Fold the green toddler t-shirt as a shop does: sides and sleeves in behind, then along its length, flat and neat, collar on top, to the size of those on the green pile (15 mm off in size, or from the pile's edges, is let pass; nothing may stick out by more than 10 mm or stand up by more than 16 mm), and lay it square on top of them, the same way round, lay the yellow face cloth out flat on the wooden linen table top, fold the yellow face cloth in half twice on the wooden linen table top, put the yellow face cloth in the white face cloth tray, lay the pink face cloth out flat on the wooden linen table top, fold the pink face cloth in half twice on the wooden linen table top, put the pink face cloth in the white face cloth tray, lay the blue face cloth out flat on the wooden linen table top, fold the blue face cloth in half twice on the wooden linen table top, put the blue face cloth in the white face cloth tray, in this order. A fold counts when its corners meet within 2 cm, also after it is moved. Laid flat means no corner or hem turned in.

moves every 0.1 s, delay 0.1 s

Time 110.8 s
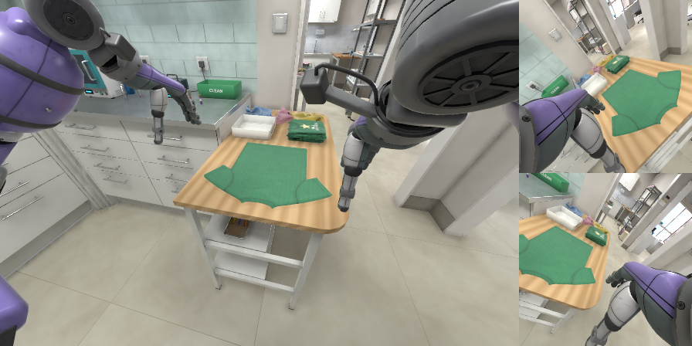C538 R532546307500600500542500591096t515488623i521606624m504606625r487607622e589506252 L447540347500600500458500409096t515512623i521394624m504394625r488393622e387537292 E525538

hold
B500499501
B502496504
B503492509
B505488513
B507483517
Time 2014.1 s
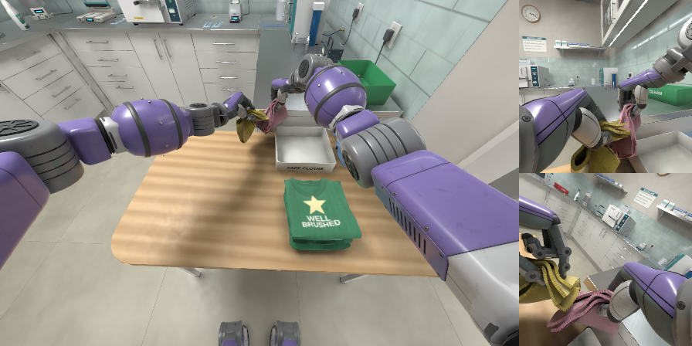C551 R510588401488598516456481588000t516537624i516558625m507545562r490543555e543550301 L489586385562571534501542409000t513462623i516442624m507455563r490457555e411544294 E500552

hold
R500502500 L500502500
R501504500 L501504499
R501506499 L501506499
R501506499 L501506499
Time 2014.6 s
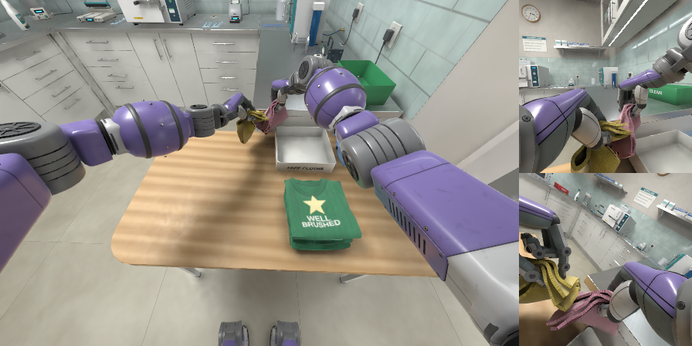C551 R510589401488598516456481588000t516537624i516558625m507545562r490543555e543550301 L489587385562571534501542409000t513462623i516442624m507455563r490457555e411545294 E500552

R501507498 L501507499
R502507498 L502507499501500500500
R502508499 L502508498
R503509499 L503508498
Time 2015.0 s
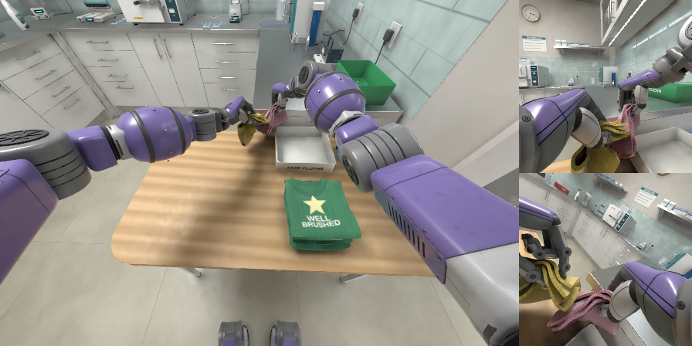C551 R511592400488598516456481588000t516537624i516558625m507545562r490543555e544552300 L490590385562571534501543410000t513462623i516442624m507455563r490457555e411548293 E500552

R503508498 L503508499
R504508498 L503509499e504504501
R504508499 L504509498e504504500
R504508499 L505508498e504506500
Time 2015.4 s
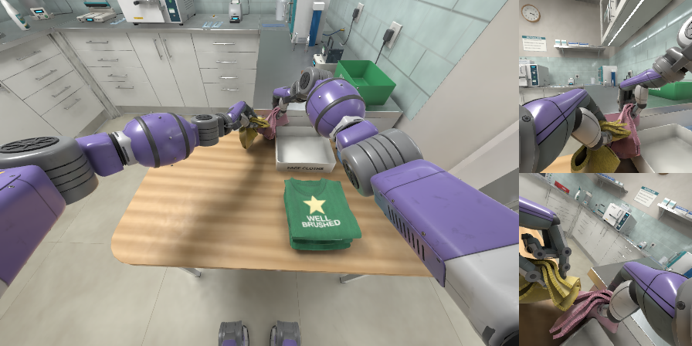C551 R512595400488598516456481588000t516537624i516558625m507545562r490543555e545554299 L491593384562571534501543410000t513462623i516442624m507455563r490457555e412551293 E500552

R505508499 L505508498
R506509498 L505508499
R506506499 L505506499
R506507499 L506507499
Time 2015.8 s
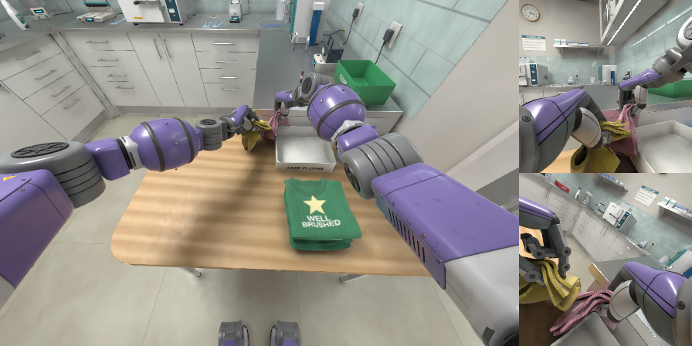C551 R514599399488598516456481588000t516537624i516558625m507545562r490543555e546556299 L493596384562571534501543410000t513462623i516442624m507455563r490457555e414553293 E500552

R507506499 L508506499
R508507499 L509506499
R509506499 L509506499
R510506498 L510506499
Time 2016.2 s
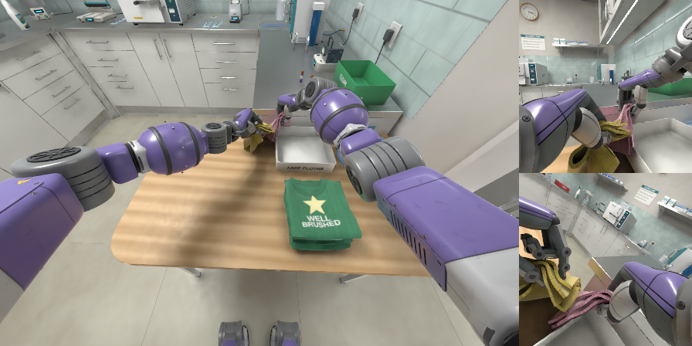C551 R517601399488598516456481588000t516537624i516558625m507545562r490543555e547557298 L496599383562571534501543410000t513462623i516442624m507455563r490457555e417556293 E500552

R511506498 L511506498
R512506499 L512506498
R512505499 L512506498
R513505498 L512505499
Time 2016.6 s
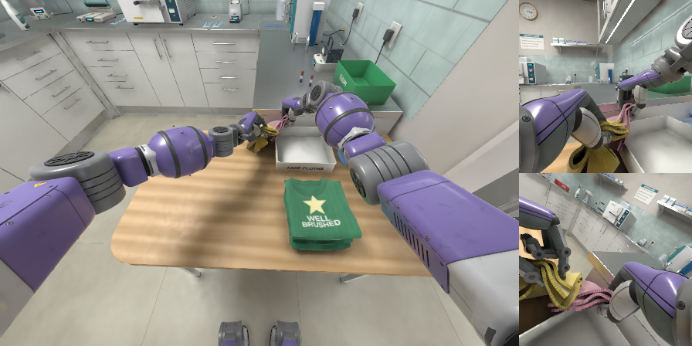C551 R521604398488598516456480588000t516537624i516558625m507545562r490543555e549558297 L501601382562571534501543410000t513462623i516442624m507455563r490457555e420559293 E500552

R513505498 L512504499
R513503498 L513503498
R512502498 L512503498
R511503498 L512503498
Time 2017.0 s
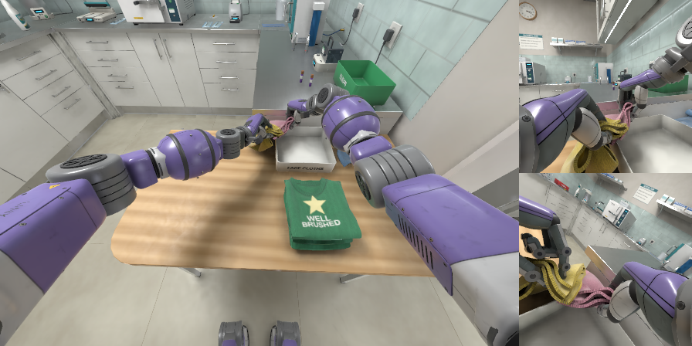C551 R526605397488598516456480588000t516537624i516558625m507545562r490543555e552560296 L506603382562571534501543410000t513462623i516442624m507455563r490457555e424561293 E500552

R511503498 L511503498
R511503498501500500500 L511503498499500500500
R512502498 L511502498
R512502498501500500500 L511502498499500500500
